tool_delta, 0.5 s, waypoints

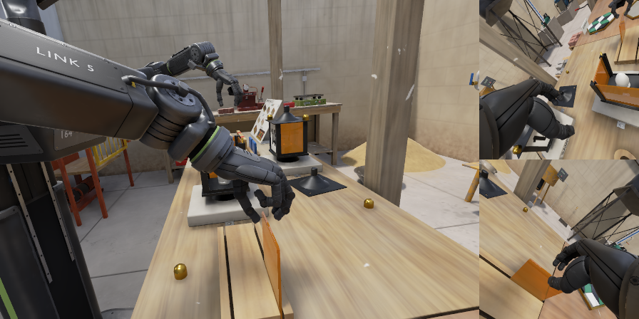R 26 179 320, 14 99 2, 98 -14 11, 19, tips 13 24 104, 20 55 105, 6 55 105, -8 34 55, -18 33 50. L -40 36 849, 0 100 0, -89 0 46, 48, tips 13 -9 105, 20 -69 105, 5 -69 105, -8 -34 55, -18 -33 50. Base. Camera 339, -2 28 96, 100 8 0

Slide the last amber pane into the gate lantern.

R499498539500500502501t500500500i500500500m500500500r500500500l500500500 L500500500500500500501t500500500i500500500m500500500r500500500l500500499 B500500500
